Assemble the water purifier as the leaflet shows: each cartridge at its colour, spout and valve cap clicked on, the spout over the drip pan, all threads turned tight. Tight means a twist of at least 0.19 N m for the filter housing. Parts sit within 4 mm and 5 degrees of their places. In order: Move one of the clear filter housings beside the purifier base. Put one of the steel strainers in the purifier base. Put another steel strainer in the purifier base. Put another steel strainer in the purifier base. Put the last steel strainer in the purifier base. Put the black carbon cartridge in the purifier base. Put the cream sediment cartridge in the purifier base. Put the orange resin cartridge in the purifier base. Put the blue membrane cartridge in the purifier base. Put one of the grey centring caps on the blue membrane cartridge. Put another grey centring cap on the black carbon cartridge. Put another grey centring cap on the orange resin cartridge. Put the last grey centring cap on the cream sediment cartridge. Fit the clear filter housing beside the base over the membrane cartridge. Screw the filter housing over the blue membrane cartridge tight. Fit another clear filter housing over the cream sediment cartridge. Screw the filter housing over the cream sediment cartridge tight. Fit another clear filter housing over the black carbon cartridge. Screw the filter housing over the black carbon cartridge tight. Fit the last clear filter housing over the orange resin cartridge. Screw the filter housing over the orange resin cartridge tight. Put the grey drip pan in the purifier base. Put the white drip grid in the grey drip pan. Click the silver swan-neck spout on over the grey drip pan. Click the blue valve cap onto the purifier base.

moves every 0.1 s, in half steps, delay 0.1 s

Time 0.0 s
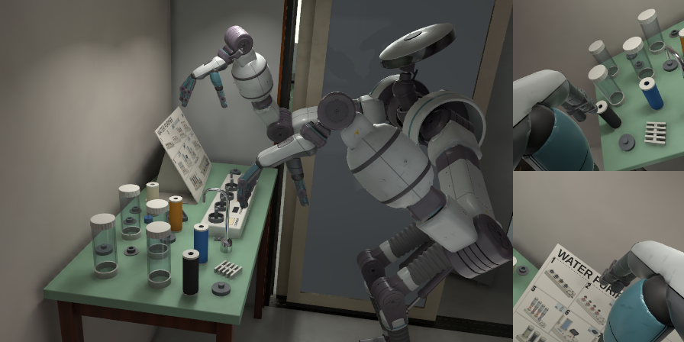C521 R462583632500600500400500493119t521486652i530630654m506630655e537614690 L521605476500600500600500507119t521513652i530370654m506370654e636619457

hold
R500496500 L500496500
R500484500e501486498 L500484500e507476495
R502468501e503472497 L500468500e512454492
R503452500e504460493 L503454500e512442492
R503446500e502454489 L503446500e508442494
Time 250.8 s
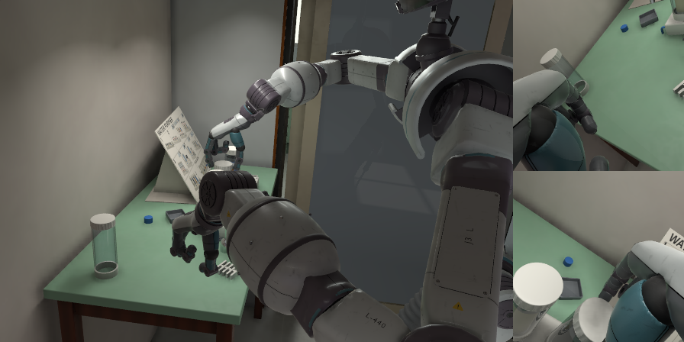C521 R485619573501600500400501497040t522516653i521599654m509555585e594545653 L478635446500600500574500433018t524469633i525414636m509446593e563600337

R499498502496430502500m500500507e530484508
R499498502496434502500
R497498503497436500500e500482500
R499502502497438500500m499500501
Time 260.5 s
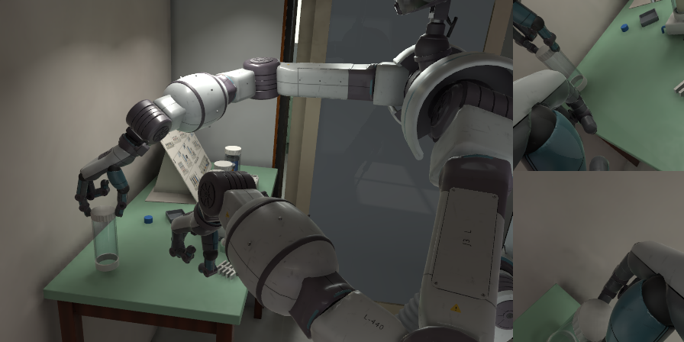C521 R418619490500600500401500487033t521521653i522594655m509555579e515546587 L478635445500600500574500433018t524469633i525414636m509446593e563600336

R549428575500472500500e549462593
R552442580498472499500e554472593
R552442580498470499500e560474593
R555446583500470497500e564476588
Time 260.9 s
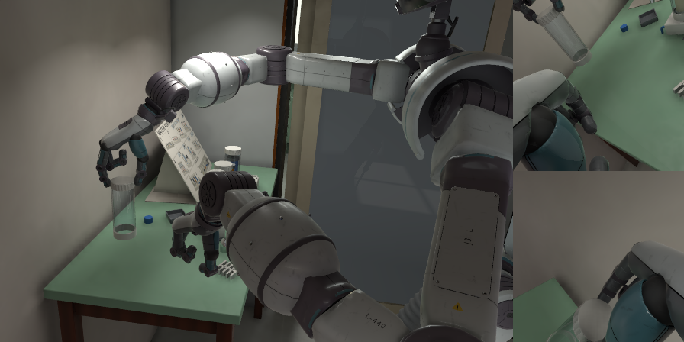C521 R428605505499600500405499468033t521521653i522594655m509556578e526539606 L478634446500600500574500433018t524469633i525414636m509446593e563600337

R558450583500472497500e566482582
R556450584500472497500e570484578
R557452587500470497500e571488573
R558458588500470497500e572494569
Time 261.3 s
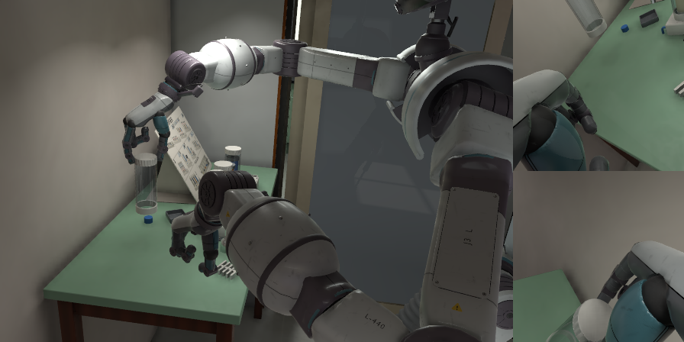C521 R439594522499600500414499449033t521521653i522594655m509556578e540536622 L478634445500600500574500433018t524469633i525414636m509446593e563600337

R557456587500472497500e574496565
R557454587500472497500e573498559
R558458588498472496500e574500555
R559460587498470496500e570504548
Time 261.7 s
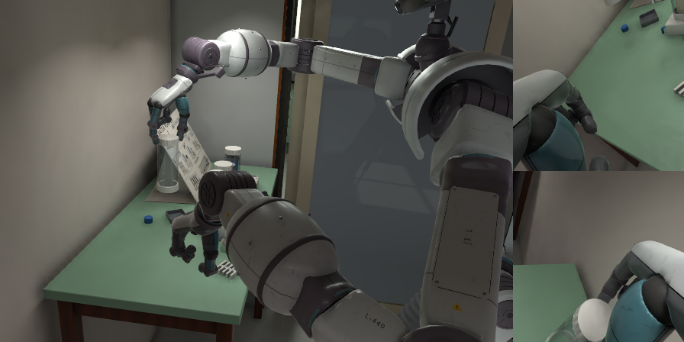C521 R451586539499600500426499433033t521521653i522594655m509556578e556536635 L478635446500600500574500433018t524469633i525414636m509446593e563601336

R559460587500470497500e571500544
R558466588500470497500
R557462590500472497500
R558470591500472497500
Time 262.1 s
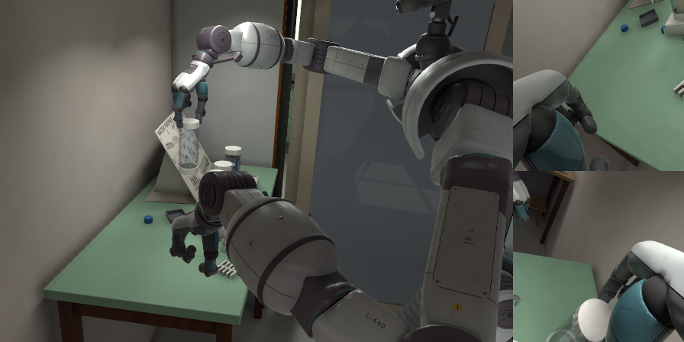C521 R463577557499600500442499419033t521521653i522594655m509556578e570537644 L478634445500600500574500433018t524469633i525414636m509446593e563600337

R561470591500472497500e564500530
R563478592500470497500
R563486592501470496500
R560500593503472497500
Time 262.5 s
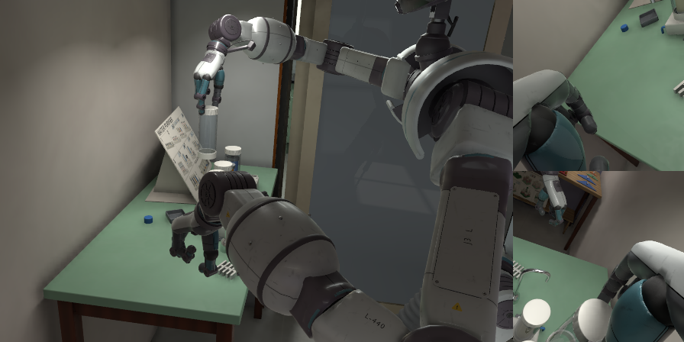C521 R475572576499600499459499409033t521521653i522594655m509556578e584538650 L478635446500600500574500433018t524469633i525414636m509446593e563600337

R558516588501472498500
R547544571500474497500e542514513
R533562550500478497500e527514508
R517566529501486496500e513514503
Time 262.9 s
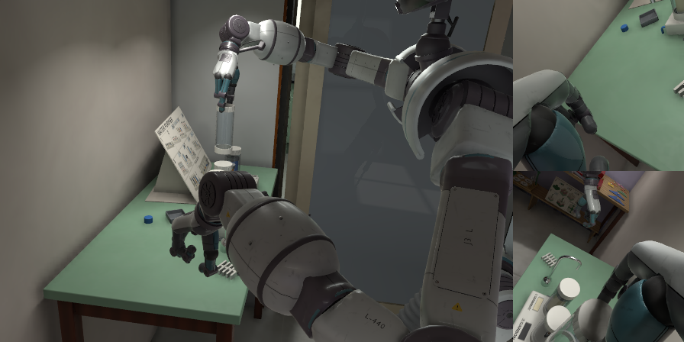C521 R486577592499600500477499403033t521521653i522594655m509556578e593541653 L478634446500600500574500433018t524469633i525414636m509446593e563600337

R505552512
R500526503
hold
hold
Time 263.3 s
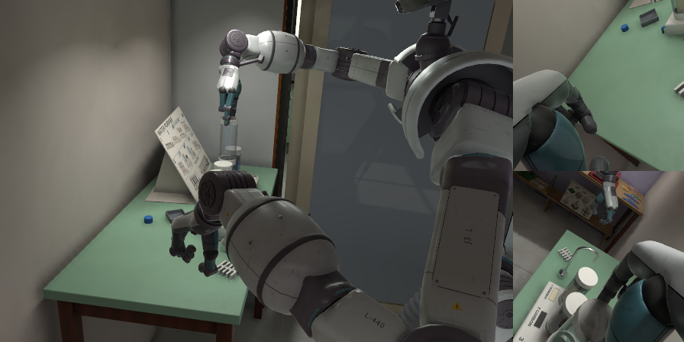C521 R487587594501600500481500402033t521521653i522594655m509556578e594543653 L478635446500600500574500433018t524469633i525414636m509446593e563600337

hold
R502502501t503523496i502478496
R502506504498500499500t504529494i503472494
R502512504t504530494i504471493
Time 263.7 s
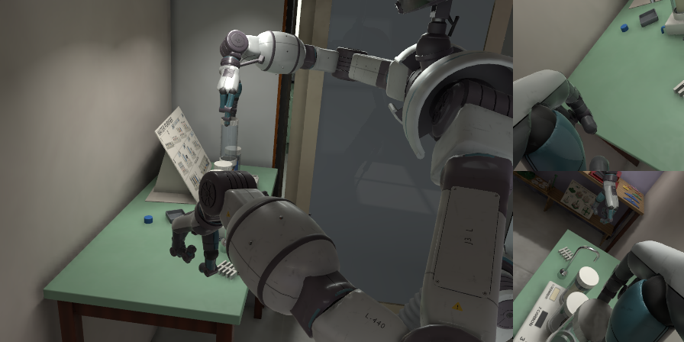C521 R488587595501600500481500402033t522521653i522594655m509556578e594543653 L478635446500600500574500433018t524469633i525414636m509446593e563600337

R500518503500496500500t503531493i504470493
R500530500500484500500
R500544497500470500500
R498566499501462498500
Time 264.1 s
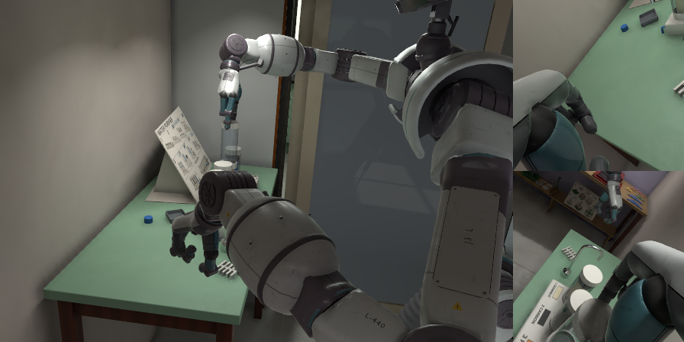C521 R488591595501600499488499401033t522522653i521594655m509556578e592545652 L478634446500600500574500433018t524469633i525414636m509446593e563600337

R498582499501462498500e458522487
R498584499501462498500e461522487
R498572499500460500500e459522486
R500554500500460500500e461518484
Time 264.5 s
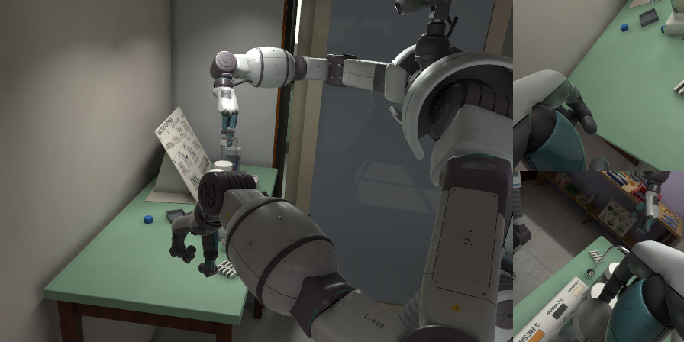C521 R488608595501600500516500401033t522522653i521594655m509556578e583550650 L478635446500600500574500433018t524469633i525414636m509446593e563601337

R501538498500458500500e459512483
R500518497503444500500e448506478
R500508497503432500500e439504473
R497504497501438498500e447502475
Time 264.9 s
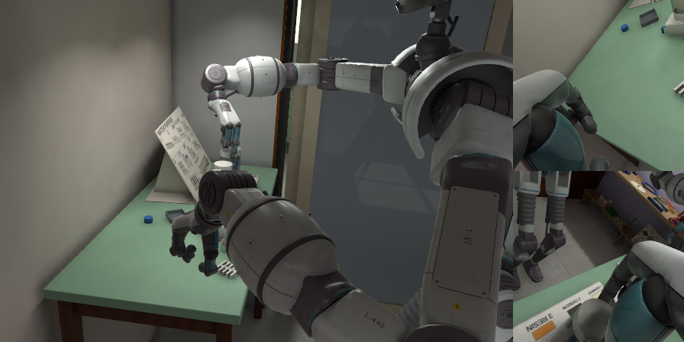C521 R488615595501600500550500413033t522522653i521594655m509556578e574552645 L478635446500600500574500433018t524469633i525414636m509446593e563601337

R498506499501460498500
R502508501501516498500
R503506503503572500500
R503504505501602498500e589496538
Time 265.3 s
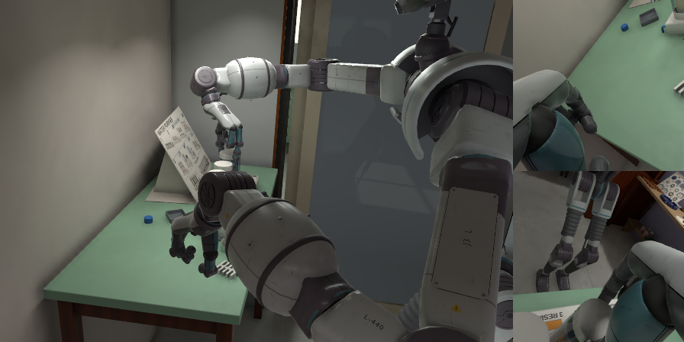C521 R488616594501600501558500419032t522522653i521594655m509556578e575553646 L477635445500600500574500433018t524469633i525414636m509446593e563601337

R502500501499608502500t501531493i505469493
R502500501499608502500
R502500501499606502500e607484533
R500500503497600503500
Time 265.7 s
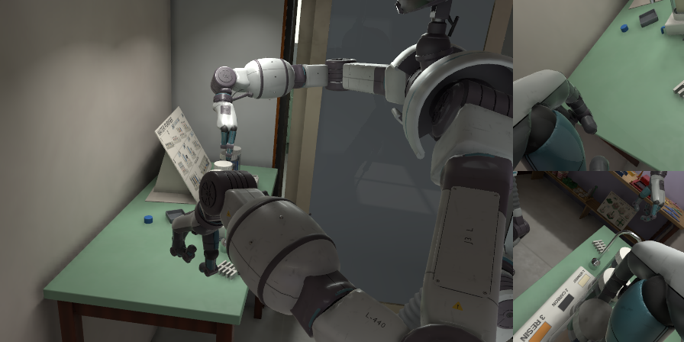C521 R488617595503600501487501401032t521522653i522594655m509556578e594551653 L478635446500600500574500433018t524469633i525414636m509446593e563600337

R502500501499592504500
R502500501499584504500
R502500501500576503500
R502500501500572503500
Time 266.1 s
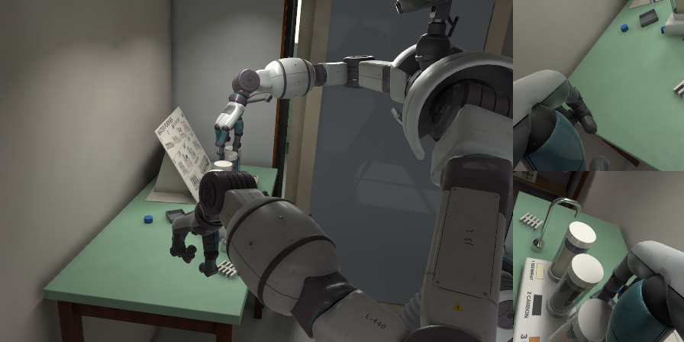C521 R488617595502600499431501428032t521522653i523594655m509556578e608549656 L478634445500600500574500433018t524469633i525414636m509446593e563601337

R500500500500570503500
R502500501499568502500
R502500501500566500500
R500500500502568501500
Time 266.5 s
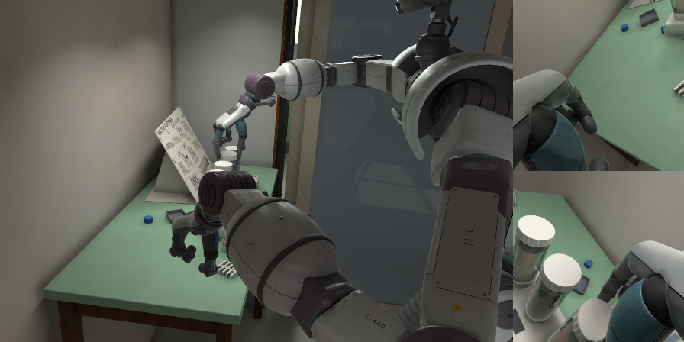C521 R488617595501600498405500468032t521522653i523594655m509556578e613548656 L478635445500600500574500433018t524469633i525414636m509446593e563601337

R500500500502572501500t504530493
R502500501502576501500
R502500501502582501500e453504493
R501500498503590500500
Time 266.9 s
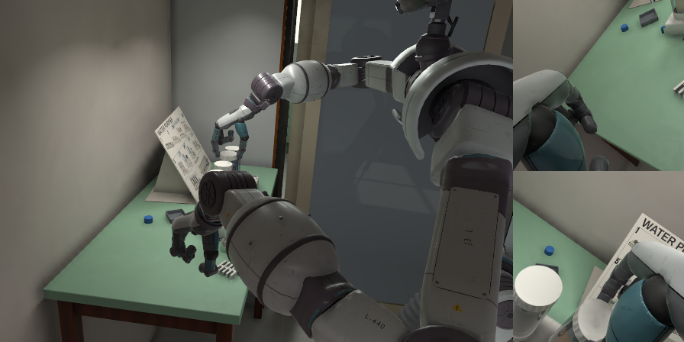C521 R488617595500600498402500519032t521522653i523594655m509556578e609550656 L478635445500600500574500433018t524469633i525414636m509446593e563601337

R501500498501598498500
R501502498501604498500
R498500499503608500500e380522467
R500500497503608497500
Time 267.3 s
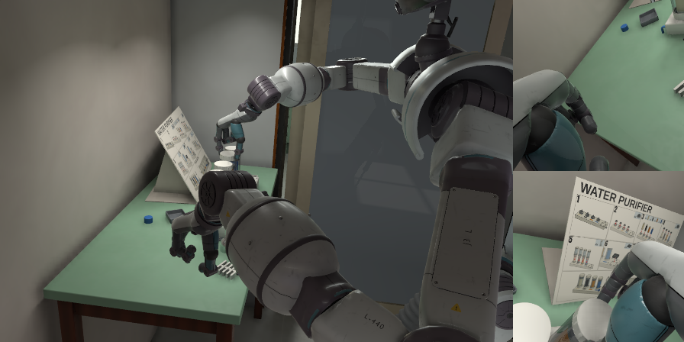C521 R488617595498600498438501578033t522522653i523594655m509556578e590554651 L478635446500600499574500433018t524469633i525414636m509446593e563601337

R500500497504592495500
R500500497504552495500
R500500500t504531493i503470493
hold
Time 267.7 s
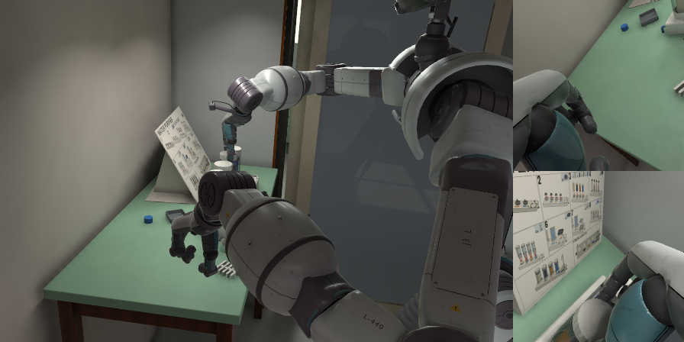C521 R488617595498600500484500599033t520522653i522594655m509556578e577557646 L477635446500600500574500433018t524469633i525414636m509446593e563601337

hold
R500500500500504500500t502519497i502481497
R500500500500506500500t500503500i501497500
R500500500500502500500t499500500i501500500
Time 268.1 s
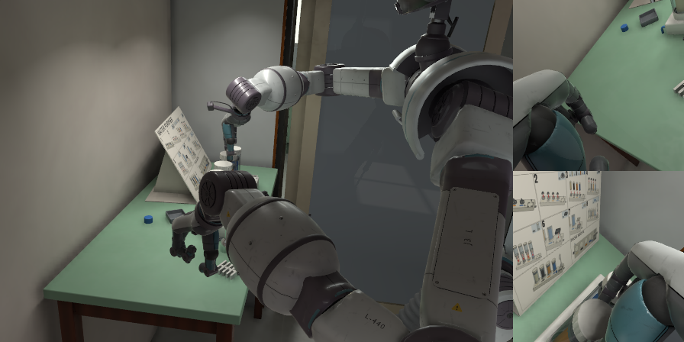C521 R488617595499600500486500599033t522521653i521594655m509556578e576557646 L478635445500600500574500433018t524469633i525414636m509446593e563601337

R500502500500488500500t499500500i500501500
R500502500500450500500t499500500e545480521
R502500501500412500500t499499500i500501500
R503498503500390500500t500496500i501503500
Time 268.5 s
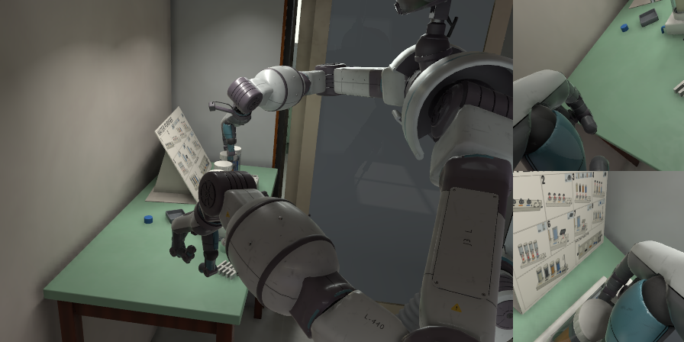C521 R488617595499600500465500594036t521519653i521597655m509556578e584554649 L478635445500600500574500433018t524469633i525414636m509446593e563601337

R503500503499386502500t500496500i501504500e627474537
R500500503497390503500m500500501
R502498501497398503500t500499500i499500500m500499507
R500500500497408503500t500501500m500498509
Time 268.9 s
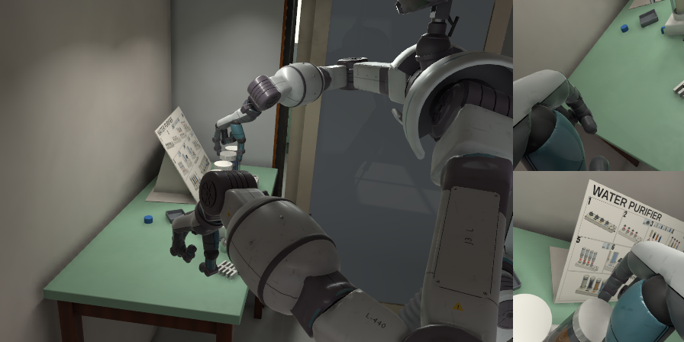C521 R488617595501600501409501541042t521516653i522600655m509555579e605550655 L478634446500600500574500433018t524469633i525414636m509446593e563600337

R499498502496418502500i499498500m500498509
R499500502496426502500m500500507
R499500502496430502500t500501500m500501505
R499500502496432502500m500501504e507490501
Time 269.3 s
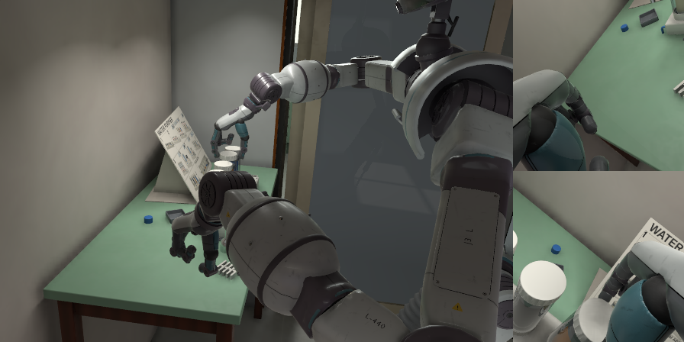C521 R488617595501600501401501485039t521517653i521599655m509554590e613549656 L478635445500600500574500433018t524469633i525414636m509446593e563600337

R497498503497432500500
R497498503497432500500
R498500499496430499500
R498500499497430500500
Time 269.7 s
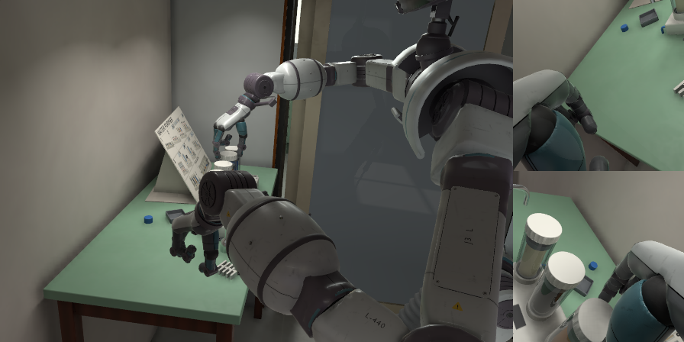C521 R488617595500600500419500441039t521517653i521598655m509554593e610549656 L478635445500600500574500433018t524469633i525414636m509446593e563600337

R498500499498428499500
R498500499500418497500
R498500499500408497500
R497500497500398497500
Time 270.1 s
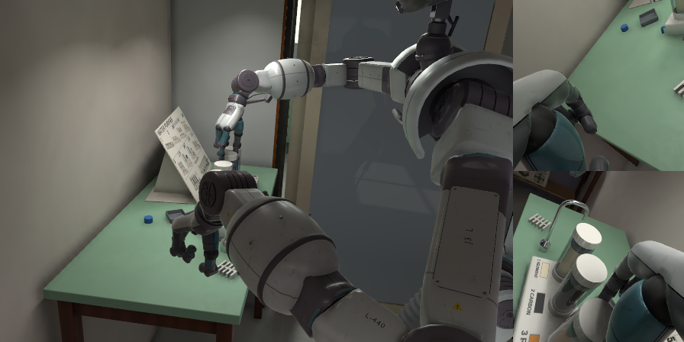C521 R488617595500600500462500407039t521517653i521598655m509554593e598552653 L478634446500600500574500433018t524469633i525414636m509446593e563600337

R497500497500390497500e390516467
R498500496500386497500
R500498497501384496500e385504455
R500498497503384497500
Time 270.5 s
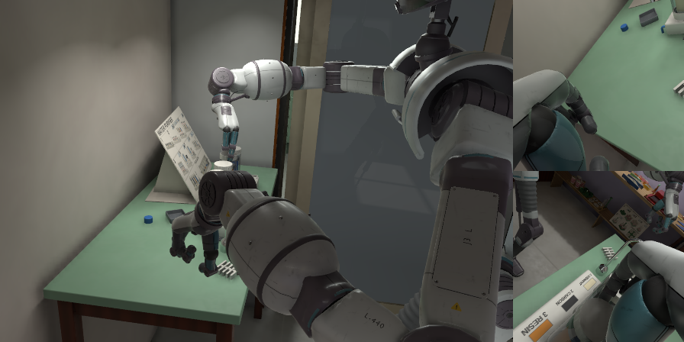C521 R488617595499600499538500407039t521517653i521598655m509554593e577555646 L478635446500600499574500433018t524469633i525414636m509446593e563601337

R500498497504384498500e405496454
R500500497504410495500
R498496499504452495500
hold
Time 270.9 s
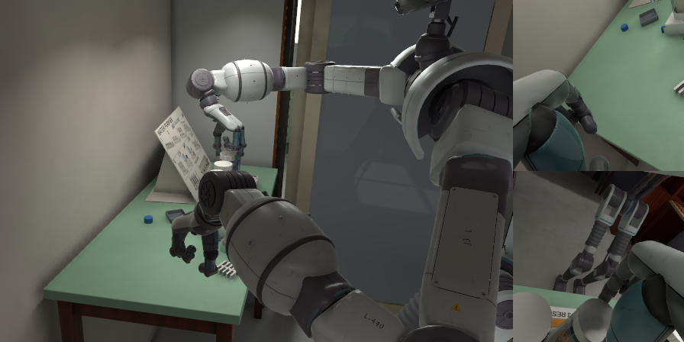C521 R488617594500600500589500454039t521517653i521598655m509554593e564555640 L478635445500600500574500433018t524469633i525414636m509446593e563601337

hold
hold
hold
R498500499500504500500t500501500i500498500
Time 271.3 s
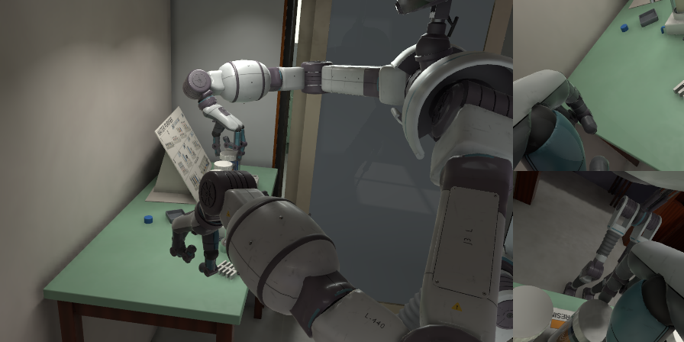C521 R488617595501600501590499456039t521517653i521598655m509554593e563555639 L478635446500600500574500433018t524469633i525414636m509446593e563601337

R500502500500508500500t500505500i500494500
R500502500500514500500t500508500i501494500
R502500501500526500500t500505500i500498500
R500500503500558500500t501504499i501494499e538498520
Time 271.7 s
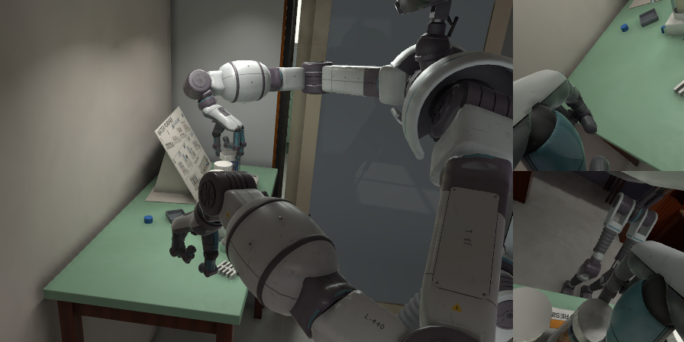C521 R488617594501600501586500449034t521520654i521596655m509554593e565555640 L478635445500600500574500433018t524469633i525414636m509446593e563601337

R499502502500590500500t502515497i502482497m500500497
R502500501499608502500t503526495i504472494m500499496
R502500501499612502500t503528494i504470493e599494545
R502500504499614502500t503530494i505469493m500500496
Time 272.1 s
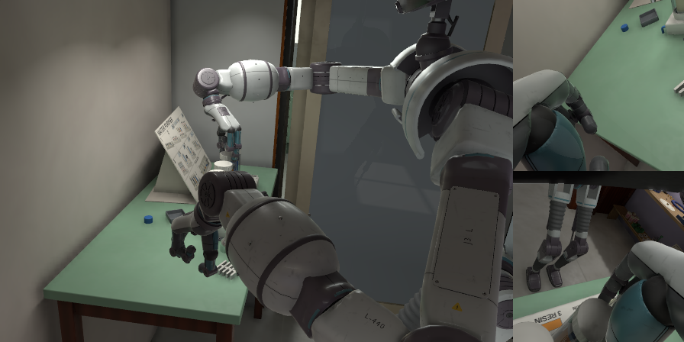C521 R488617594502600501540500408032t521521653i522594655m509554590e579555647 L478635445500600500574500433018t524469633i525414636m509446593e563600337

R500500503497612503500m500500496
R502500504499608504500m500500496e610482533
R503500503499600504500m500500496
R503500503499590504500
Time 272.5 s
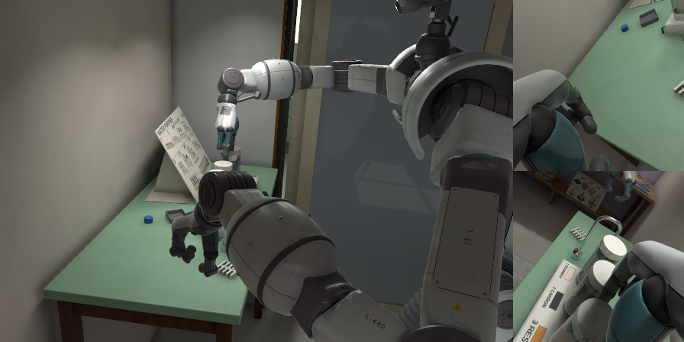C521 R488617595503600501464502407032t521522653i523593655m509554585e600551654 L478635445500600500574500433018t524469633i525414636m509446593e563601337

R504500501499580504500t504530493m500500496
R503500500500572503500
R503500500500570503500m500501497
R503500500500568503500
